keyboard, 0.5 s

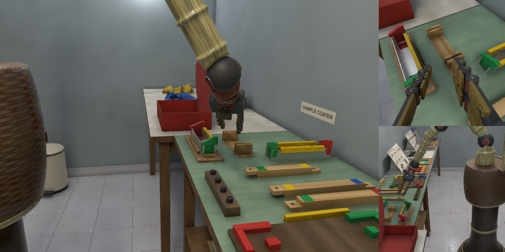R 136 241 867, 20 65 73, 96 0 -26, 40. Base. Camera 374, 0 27 96, 100 -1 0

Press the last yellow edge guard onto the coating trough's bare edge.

> d39 f1 s90 i1 e20
